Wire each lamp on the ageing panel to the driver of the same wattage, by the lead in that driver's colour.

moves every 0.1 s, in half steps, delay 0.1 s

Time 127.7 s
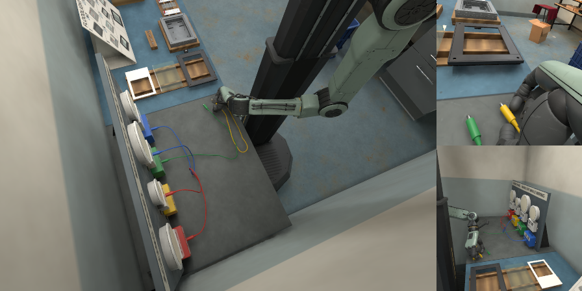C568 R509734404457590507516500599012t522534628i523579630m508552589r487548580e615666368

R489500486
R504502502
hold
R503502503
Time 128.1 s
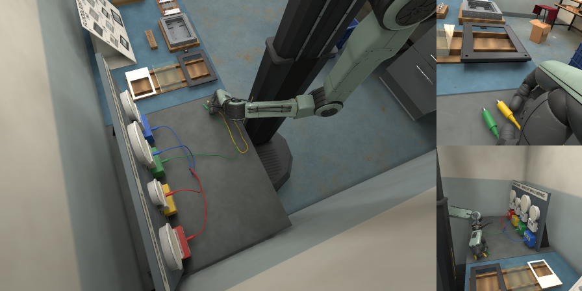C568 R507734402458590507516500599012t522534628i523579630m508552589r487548580e614666368

hold
hold
hold
hold
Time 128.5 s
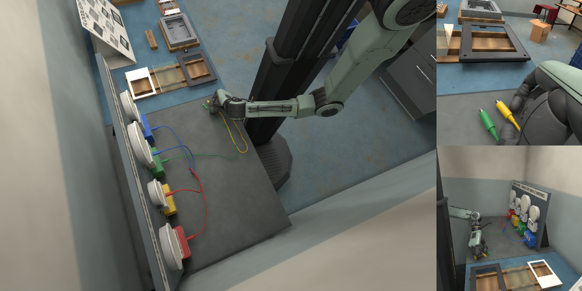C568 R507735402458590507516500599012t522534628i523579630m508552589r487548580e614666368

hold
hold
hold
hold
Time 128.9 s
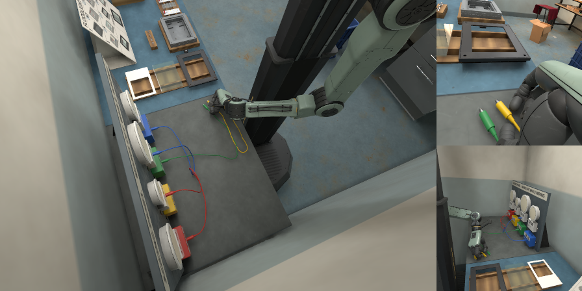C568 R507735402458590507516500599012t522534628i523579630m508552589r487548580e614666368

hold
R498500501500522500500t500501500i500499500
R495502504500544500500t500504500i500495500
R491502505500550500500
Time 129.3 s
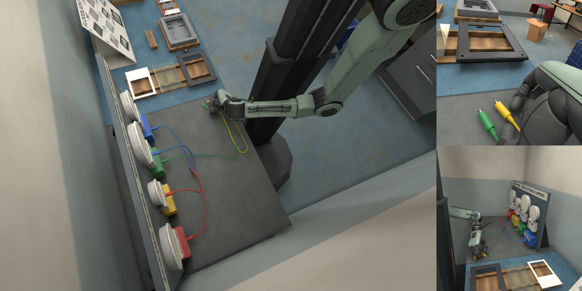C568 R507735403458590512528500596011t522534628i523578630m508552589r487548580e608667368

R491504505502552499500t500504500i500495500
R491504505500552497500i500495500
R492502506499548498500i500495500
R497502505499530498500t500501501i500495500
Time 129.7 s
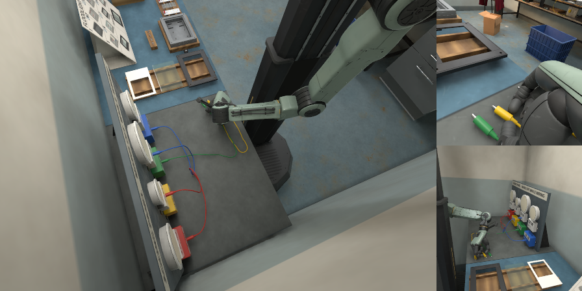C568 R506735404466590527562500579003t522539628i524572631m508552589r487548580e591666367

Rt500501501i500495500
Rt500503501i500495500
Rt501503499i501496498m500500499r500500499
Rt501508497i502492496m500500497r500500496
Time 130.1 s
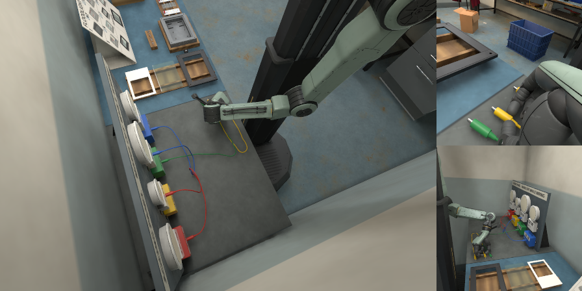C568 R506735405469590529568500573001t522540629i524568632m508552589r487548580e589666367

R498504501t501512495i502489493m500500496
R498502501m500500496r500500496
Rm500500496r500500497
Ri502489494m500500496r500500497
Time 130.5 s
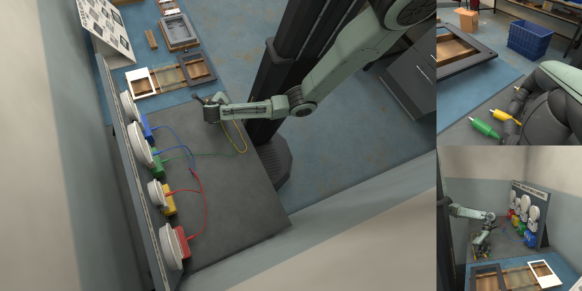C568 R505735405469590529568500573000t521542627i525567631m508552585r487548575e589666367

Rt502510496i502490494r500500497
Rt502506497i502494496m500500501r500501500
R500500500t501500500i500503499m500500503r500500504
Rt501495501i499508500r500500507
